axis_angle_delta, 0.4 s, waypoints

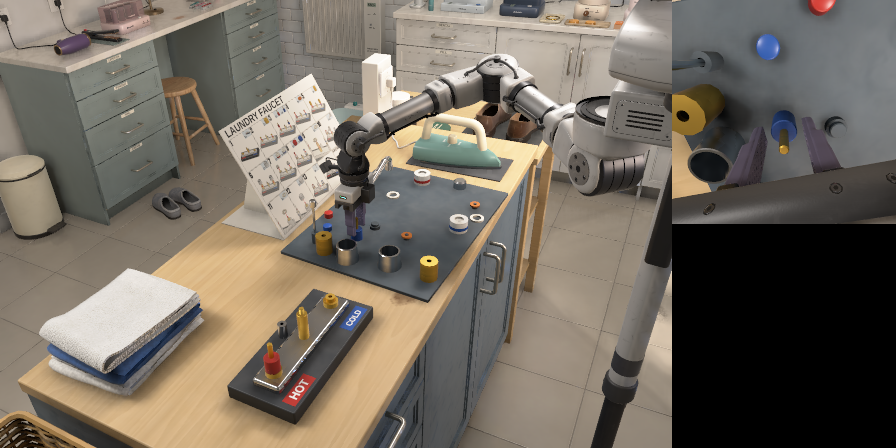R 745 55 46, 0 0 -100, 7 -100 0, 39. Base. Camera 106 1108 838, 46 -70 -54, -85 -52 -5

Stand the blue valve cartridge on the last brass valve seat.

position: 0.0 0.0 -1.6; rotation: 0.00 -0.99 -0.17 0.1
base: 0.0 0.0 0.0
